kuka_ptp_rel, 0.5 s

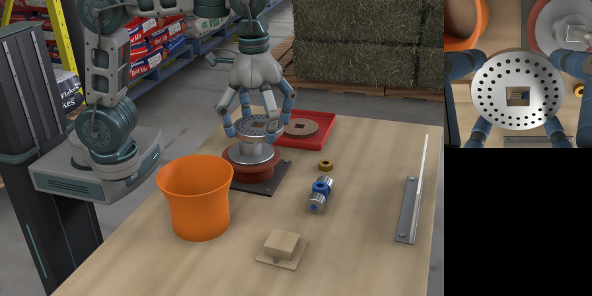R joints 35 -45 5 90 2 85 -35, 541 -40 191, 1 0 -100, 74 67 0, 101, tips 0 -60 157, 60 0 157, 0 60 157, -60 0 157. Torso joints 552. Base. Camera 826 -833 605, -37 79 -48, 92 38 -8

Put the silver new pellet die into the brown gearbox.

PTP_REL {A1 -6.59, A2 -6.93, A3 -8.28, A4 9.49, A5 0.18, A6 -1.22, A7 13.35}
GRIP(86.4)
